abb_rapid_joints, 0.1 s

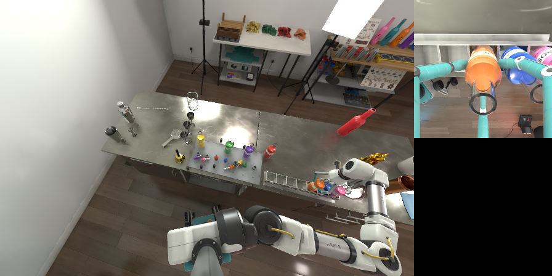R joints 103 121 -107 81 -96 84 -73, 152 -748 137, -1 1 -100, -82 -57 0, 50, tips 0 -32 199, 29 16 199, -25 15 199. Torso joints 535. Base. Camera 35 -28 1143, 49 -8 -87, -17 -98 -1
MoveAbsJ [102.9,120.6,-106.7,80.8,-95.7,84.1,-73.5], vmax, fine, tool0;
g_MoveTo 50.0;
Set_thumb [0.0,-32.5,199.0];
Set_index [28.9,15.8,199.2];
Set_middle [-24.8,14.6,199.3];
Set_torso [534.8];
Set_base [0.0,0.0,0.0];

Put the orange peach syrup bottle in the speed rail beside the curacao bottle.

MoveAbsJ [103.6,120.6,-109.0,80.5,-95.8,82.1,-73.5], vmax, fine, tool0;
g_MoveTo 35.1;
Set_thumb [1.0,-20.2,196.1];
Set_index [14.5,2.2,194.2];
Set_middle [-15.0,9.2,196.9];
Set_base [0.0,-0.1,0.0];
